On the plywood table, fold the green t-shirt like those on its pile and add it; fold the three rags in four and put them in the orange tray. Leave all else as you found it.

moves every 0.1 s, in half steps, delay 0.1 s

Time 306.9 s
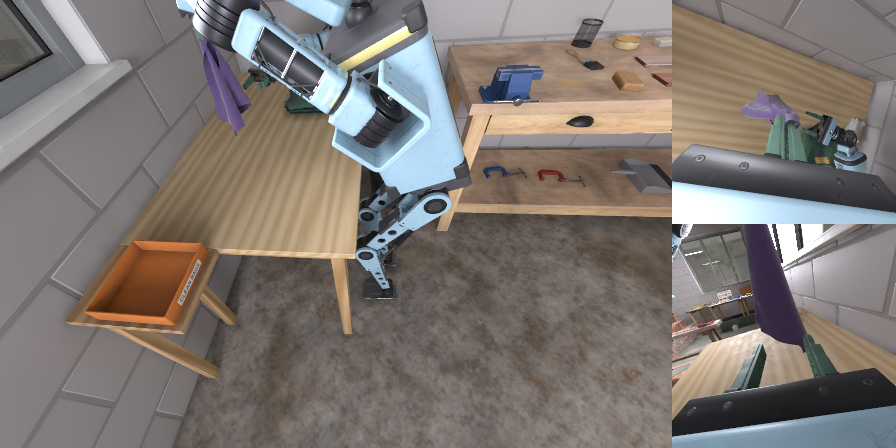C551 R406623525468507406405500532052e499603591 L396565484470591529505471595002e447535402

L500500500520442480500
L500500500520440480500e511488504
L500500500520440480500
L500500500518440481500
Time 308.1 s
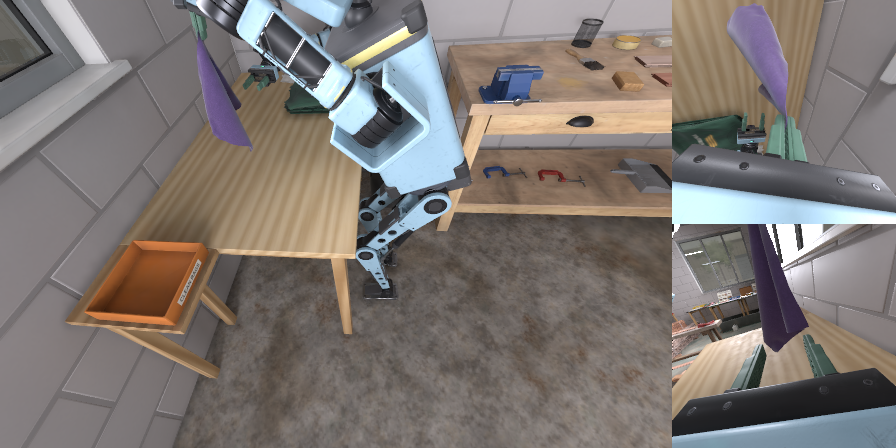C551 R406623525468507406405500532052e499603591 L396565484470591529410463522002e451530404

hold
L500500500500500500500
hold
hold
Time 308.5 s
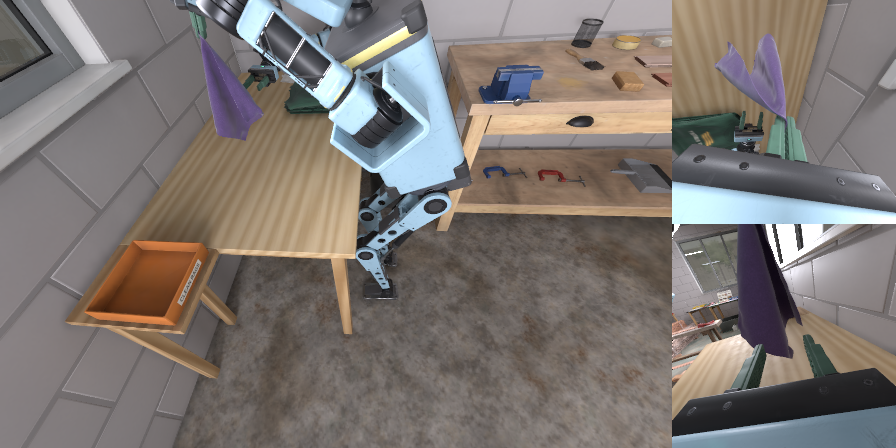C551 R406623525468507406405500532052e499603591 L396564484470591530409464519002e451530403

hold
hold
hold
hold
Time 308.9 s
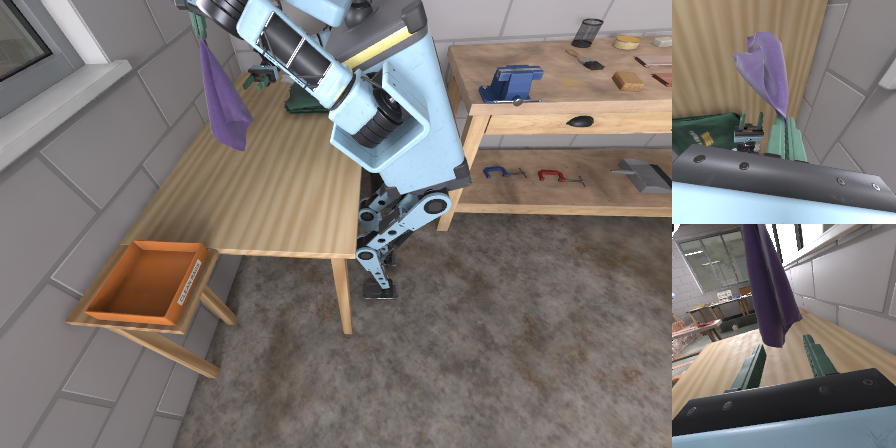C551 R406623525468507406405500532052e499603591 L396564484470591530409464519002e451530403

hold
hold
hold
hold
